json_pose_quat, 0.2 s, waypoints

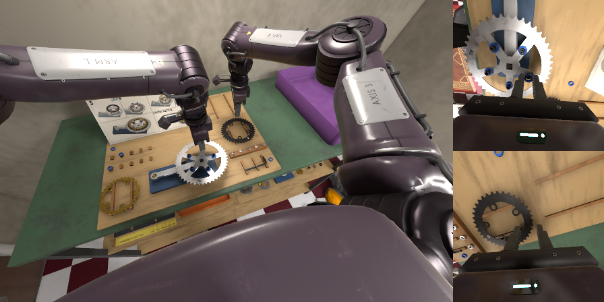R 618 -248 924, 0 0 -100, 97 -24 0, 34. L 463 -48 949, 0 0 -100, 100 0 0, 17. Base. Camera 125 -25 1388, 53 -19 -83, -33 -94 0
{"right": {"position": [0.618, -0.248, 0.924], "rotation": [0.000, -0.788, -0.615, 0.000], "gripper": 0.034}, "left": {"position": [0.463, -0.048, 0.949], "rotation": [0.002, -0.708, -0.706, 0.000], "gripper": 0.017}, "base": [0.000, 0.000, 0.000]}

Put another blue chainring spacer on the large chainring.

{"right": {"rotation": [0.000, -0.788, -0.616, -0.001]}, "left": {"position": [0.464, -0.048, 0.944], "gripper": 0.000}}
